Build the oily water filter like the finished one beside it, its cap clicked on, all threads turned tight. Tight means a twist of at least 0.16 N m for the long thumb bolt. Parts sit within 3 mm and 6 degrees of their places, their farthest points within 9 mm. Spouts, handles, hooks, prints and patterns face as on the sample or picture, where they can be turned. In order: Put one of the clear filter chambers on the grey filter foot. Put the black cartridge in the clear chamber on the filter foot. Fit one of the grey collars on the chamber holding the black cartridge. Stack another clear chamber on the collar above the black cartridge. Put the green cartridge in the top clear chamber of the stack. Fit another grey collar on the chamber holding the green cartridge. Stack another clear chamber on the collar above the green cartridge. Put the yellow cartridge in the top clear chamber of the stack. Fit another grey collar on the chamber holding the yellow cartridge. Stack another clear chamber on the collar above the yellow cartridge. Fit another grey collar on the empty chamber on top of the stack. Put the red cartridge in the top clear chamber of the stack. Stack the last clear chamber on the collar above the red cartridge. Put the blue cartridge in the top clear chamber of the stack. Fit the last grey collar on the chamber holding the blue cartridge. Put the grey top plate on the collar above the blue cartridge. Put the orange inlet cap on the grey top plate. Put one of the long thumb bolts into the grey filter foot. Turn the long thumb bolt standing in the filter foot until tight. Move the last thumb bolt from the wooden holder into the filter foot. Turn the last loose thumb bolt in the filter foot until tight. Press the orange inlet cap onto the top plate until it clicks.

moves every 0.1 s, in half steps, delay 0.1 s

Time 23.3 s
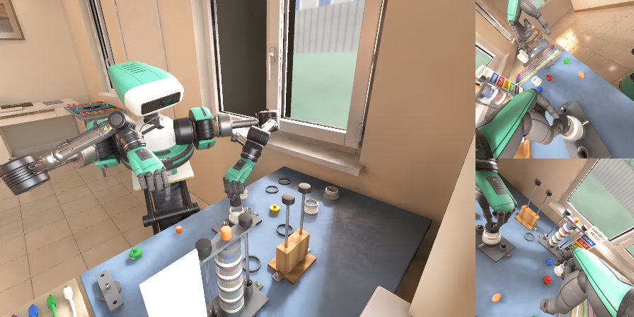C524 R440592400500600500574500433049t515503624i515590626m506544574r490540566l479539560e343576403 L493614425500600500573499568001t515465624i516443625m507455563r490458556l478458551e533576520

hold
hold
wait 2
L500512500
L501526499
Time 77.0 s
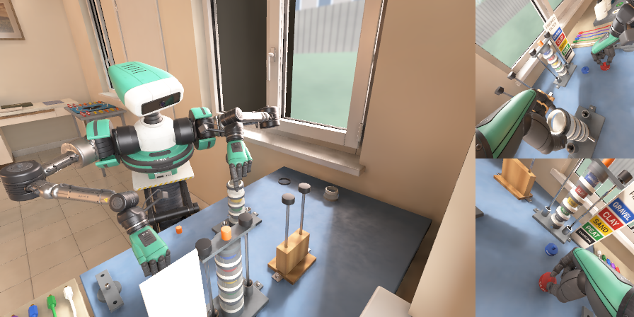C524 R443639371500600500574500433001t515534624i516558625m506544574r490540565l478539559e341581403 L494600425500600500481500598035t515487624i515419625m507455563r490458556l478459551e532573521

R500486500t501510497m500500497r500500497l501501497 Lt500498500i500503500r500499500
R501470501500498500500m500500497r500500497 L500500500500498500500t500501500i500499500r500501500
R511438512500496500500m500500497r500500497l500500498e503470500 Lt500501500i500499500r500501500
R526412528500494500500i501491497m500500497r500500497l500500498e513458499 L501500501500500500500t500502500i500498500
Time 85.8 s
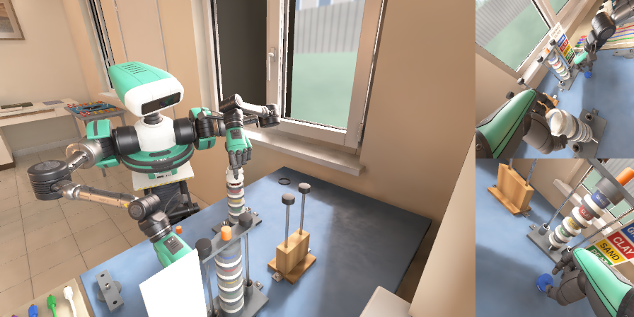C524 R463637361500600500580500440012t515528625i515566625m506543574r490540566l479539559e362580401 L494590425500600500481500598035t515487624i515420625m506455563r490457556l478459551e532570519

R499506501500498500500 L500520500e500498506
Rt500505500i500495500
R500500500500498500500t500502499
Rt501506498i501493498m500500499r500500499
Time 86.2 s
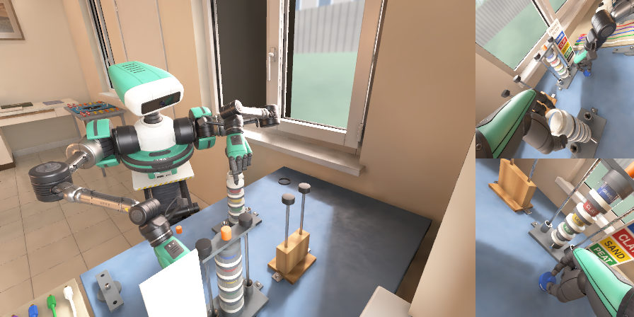C524 R463639361500600500580500440004t515534625i515562626m506543574r490540566l479539559e363581402 L494594425500600500481500598035t515487624i515420625m506455563r490457556l478459551e532571520

R501500499500498500500t500502500i500497500m500500501r499500500
Rt500501500i500498500
Rt501505498i501494498m500500499r500500499l500501499
Rt501510496i502490496m500500497r500500497l501500497
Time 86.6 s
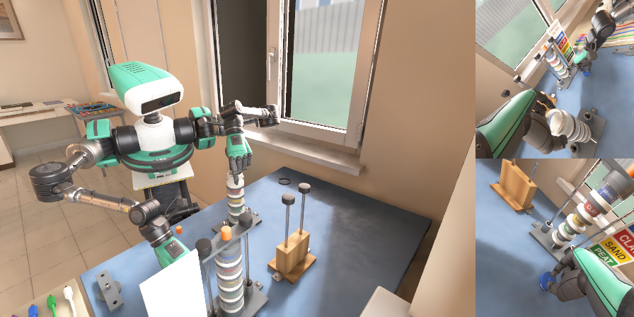C524 R463639361500600500581500441001t515535625i516560626m506543575r490540566l479539559e363582402 L494594425500600500481500598035t515487624i515420625m506455563r490457556l478459551e532571520

Rl501500497
R500496500m500500497r500500497l501500497 Lt501492499i501508499
R499488501m500500497r500500497l501500497 Lt500497500i500503500
R500472500t501509498m500500497 Lt500501500i500499500
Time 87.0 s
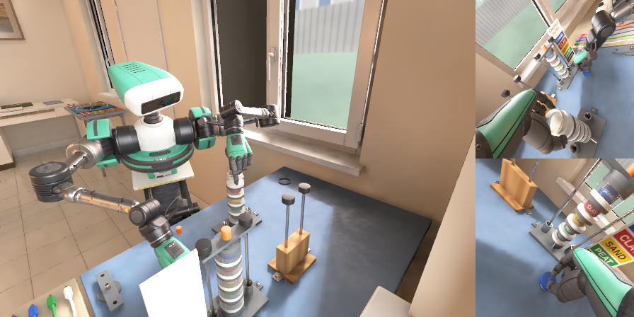C524 R463639361500600500581500441000t515536624i516558625m506544572r490540563l479539556e363582402 L494594425500600500481500598035t515487624i515420625m506455563r490457556l478459551e532571520

R500438500m500500497r500500497l500500498 Lt500501500i500499500
R503404503e499456501 L499502501t500502500i500498500
R509388519t501509497m500500497r500501497l500501498e503446503 Lt500502500i500498500
R518392540e510448505 L499494501t500502500i500497500
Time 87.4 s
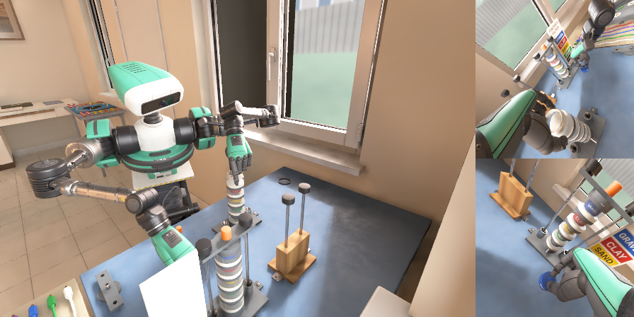C524 R463628361500600500581500441000t515536624i516558625m506544568r490540559l479539554e362577402 L494595425500600500481500598038t515489624i515418625m506455563r490457556l478459551e532571520

R530406565500502500500m500500497e515452508 L503470503t500507500i500492500m500501504r500502504l500501502
R538422579m500500497r500501499l500501499 L508448509m500500506r500501504l501502505
R543434591500504500500 L528450536m500500506r500502507l500501504
R546442597 L548474567500502500500m500500506
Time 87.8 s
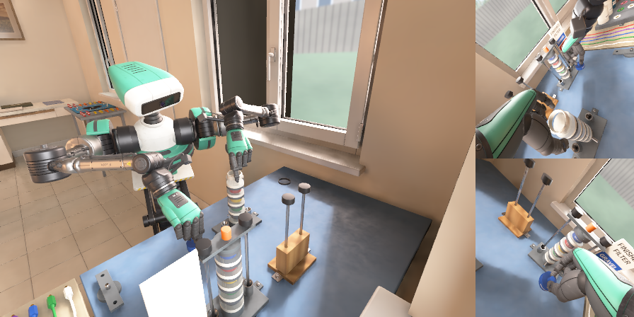C524 R468610371500600500580500441000t515536624i516558625m506544565r490541557l479540552e365567403 L494591425500600500481500598045t515494624i515412625m506456565r490458558l478459552e532569520

R549442600500502500500m500501499r500501499l500501499 L563506589500504500500m500501505r500500503l500500502
R550442598500502500500e547458522 L567530593m500501504r500500502
R547444595e551454526 L566544592501504499500r500500502
R544444595501504501500 L564544590501504499500l500500502
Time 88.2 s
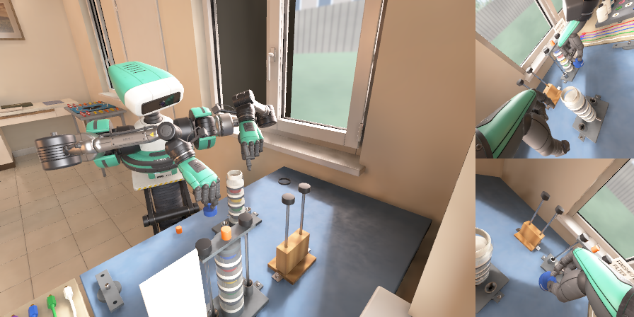C524 R479596393500600500579500439000t515536624i516558625m507545563r490542556l478542551e373559406 L506589442500600499482501598049t515497624i515410625m506456573r490459564l478460557e530576539

R544444595 L566546592501504499500r500500502
R547442595500502500500 L566542592e437546597
R545446592500502500500 L567544593500504500500l501500501e432546579
R541452585e548458549 L566544592500504500500e431542570
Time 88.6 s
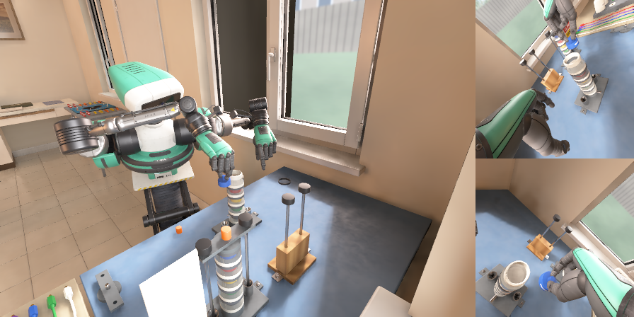C524 R488585412500600500578500437000t515536624i516558625m507545563r490542556l478542551e385551413 L520599460500600500485500599049t515497624i515410625m506457574r490459566l478460559e518586562

R527476559500502500500e530466538 L567546593501504499500l501501501e431536561
R516498532e513478523 L566544592e436530548
R505506512 L566544592501504499500e442526537
L564546590e449520528
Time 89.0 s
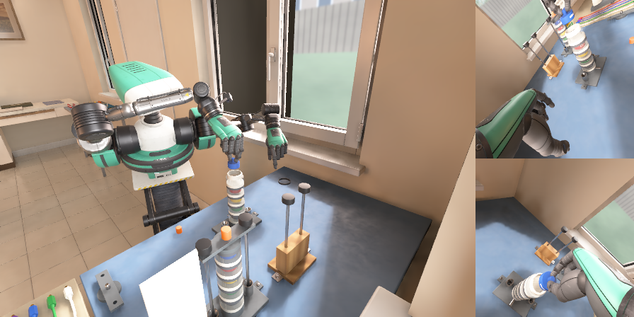C524 R494579426499600500577500436000t515536624i516558625m507545563r490542556l478542551e392544421 L534608480500600499488501599049t515497624i515410625m506457574r490459566l479461560e503594575

L562552584501504499500e457522521
L554560576
L539574557
L524580535
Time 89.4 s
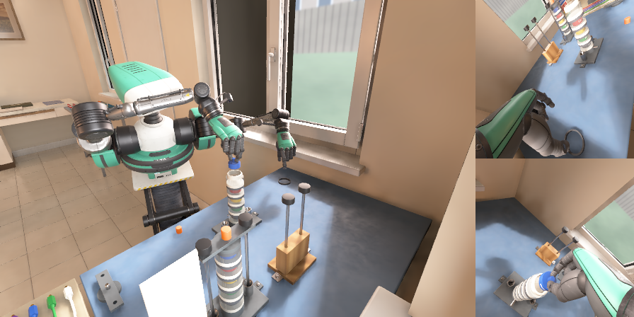C524 R494579426500600500577500436000t515536624i516558625m507545563r490542556l478542551e392543422 L546619497500600499491501600049t515497624i515410625m506457574r490459566l479461560e494599580

L511566515e484512504
L501546504e490510501
L500522500501500499500e499504499
Le501500499
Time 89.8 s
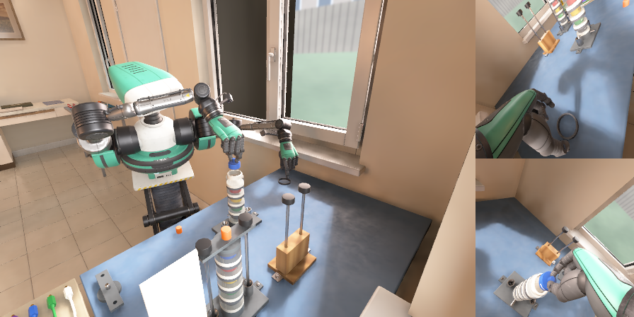C524 R494579426500600500577500436000t515536624i516558625m507545563r490542556l478542551e392544422 L549632501500600500491500600049t515497624i515410625m506457574r490459566l479461560e490601581

L500500500
R500500500
hold
hold
Rt502509497i501492498r499501499
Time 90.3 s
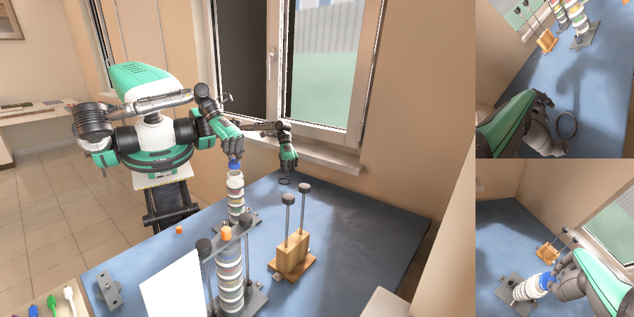C524 R494579426500600500577500436000t515536624i516558625m507545563r490542556l478542551e392544422 L550634501500600500491500600049t515497624i515410625m506457574r490459566l479461560e490601581

hold
hold
L496470496500500503500
L493444487500500506500
